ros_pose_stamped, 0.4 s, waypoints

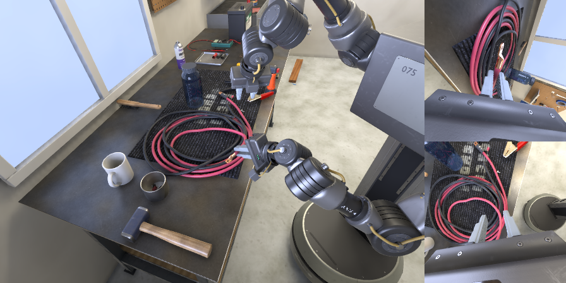R 470 -320 231, -9 -41 -91, -95 32 -5, 36. L 551 -222 93, 31 -81 -50, 13 -49 87, 10. Camera 802 238 646, -24 -68 -69, -91 41 -9
right_pose: {position: {x: 0.4704, y: -0.3196, z: 0.2312}, orientation: {x: 0.563, y: -0.797, z: 0.145, w: 0.161}}
right_gripper: {position: 0.0356}
left_pose: {position: {x: 0.5506, y: -0.2216, z: 0.0931}, orientation: {x: 0.855, y: 0.134, z: 0.105, w: 0.489}}
left_gripper: {position: 0.0104}

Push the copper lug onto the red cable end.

right_pose: {position: {x: 0.4696, y: -0.3565, z: 0.2535}, orientation: {x: 0.670, y: -0.692, z: 0.197, w: 0.186}}
right_gripper: {position: 0.0396}
left_pose: {position: {x: 0.6103, y: -0.2008, z: 0.0667}, orientation: {x: 0.875, y: 0.216, z: -0.012, w: 0.433}}
left_gripper: {position: 0.0000}
